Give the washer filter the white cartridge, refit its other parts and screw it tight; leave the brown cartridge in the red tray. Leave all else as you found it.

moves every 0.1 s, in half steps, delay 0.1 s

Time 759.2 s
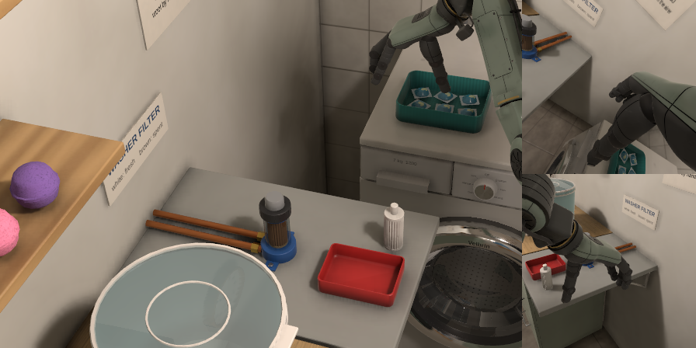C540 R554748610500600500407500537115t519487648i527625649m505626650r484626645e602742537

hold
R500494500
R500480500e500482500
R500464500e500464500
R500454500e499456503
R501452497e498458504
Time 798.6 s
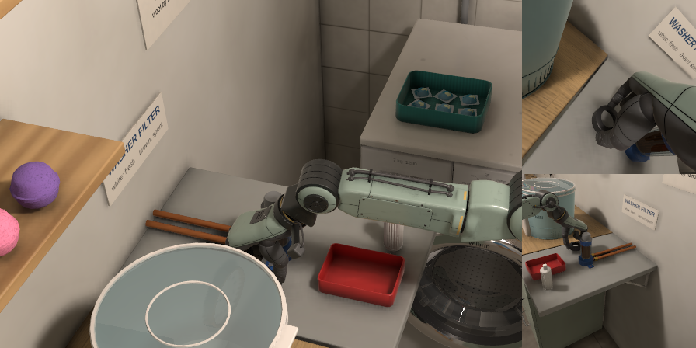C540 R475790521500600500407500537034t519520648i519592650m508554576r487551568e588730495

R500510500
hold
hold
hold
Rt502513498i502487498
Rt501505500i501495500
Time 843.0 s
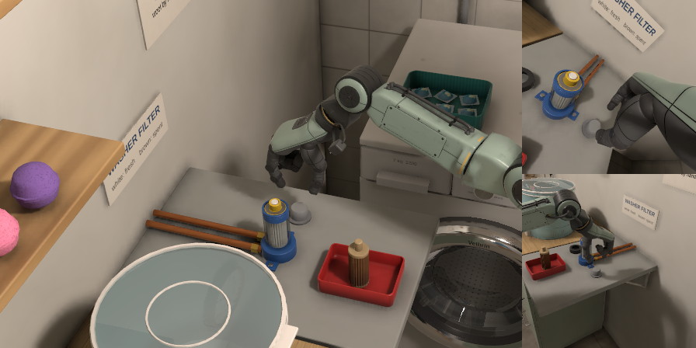C540 R495778568500600500407500537029t520522648i519589650m508552589r487548579e593729510

R502530499
R502514499
hold
R499500498
hold
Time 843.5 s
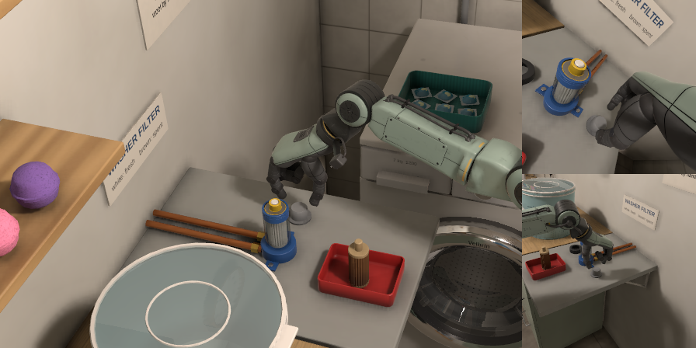C540 R495782568500600500407500537029t520522648i519589650m508552589r487548579e593729510

R500502500
R501508502
R501516502
R500526500
R500534500
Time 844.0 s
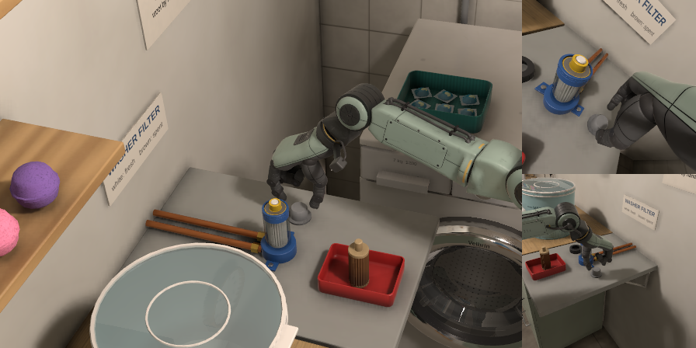C540 R495786568500600500407500537029t520522648i519589650m508552589r487548579e593729510

R500530500
R500520500
R502510499
hold
hold
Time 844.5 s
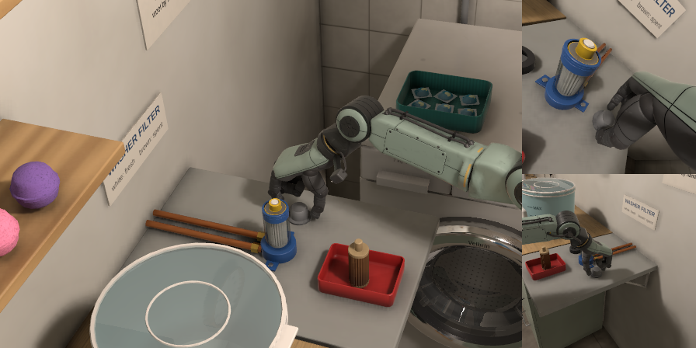C540 R495791568500600500407500537029t520522648i519589650m508552589r487548579e593729510

hold
Rt500502500i500497500
Rt500505500i501494500
hold
Rt499504500i500494500
Rt500503500i500494500
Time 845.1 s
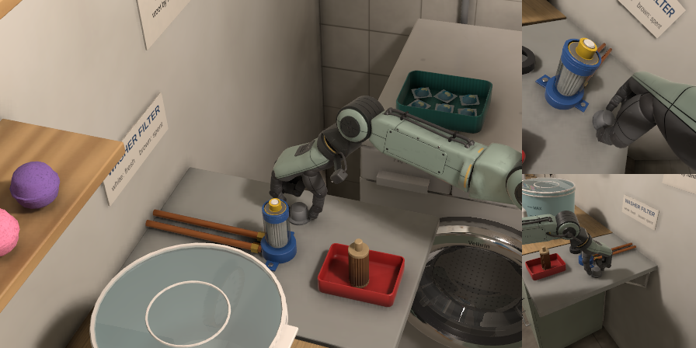C540 R495791568500600500407500537021t520527648i520583650m508552589r487548579e593729510

Rt500503500i500494500
Rt500504500i501494500
Rt500501500i500497499
Rt500505499i501494498m500500499r500500499
Rt501509498i501491497m500500496r500500496
